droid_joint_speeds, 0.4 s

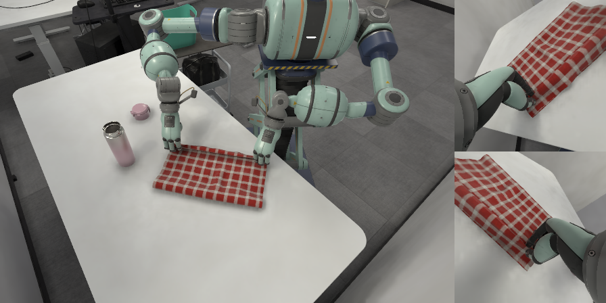R joints 105 115 -119 131 62 -54 27, 325 -470 26, -12 0 -99, 99 -5 -12, 0, tips 16 46 121, 22 57 125, 4 54 124, -12 52 122. L joints 75 -3 -93 102 45 -85 79, 397 -178 25, -12 6 -99, -89 44 13, 0, tips 16 -44 123, 21 -57 127, 4 -52 125, -12 -47 122. Torso joints 259. Camera 960 -335 740, -64 5 -77, 5 100 2

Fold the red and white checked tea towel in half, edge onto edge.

[-0.01, 0.02, -0.01, 0.00, 0.00, 0.05, -0.03, 1.00, 0.000, 0.000, 0.000, 0.000, 0.000, 0.000, 0.000, 0.000, 0.000, 0.000, 0.000, 0.000, -0.01, 0.02, -0.01, 0.03, -0.05, 0.02, 0.02, 1.00, 0.000, 0.000, 0.000, 0.000, 0.000, 0.000, 0.000, 0.000, 0.000, 0.000, 0.000, 0.000, 0.000]
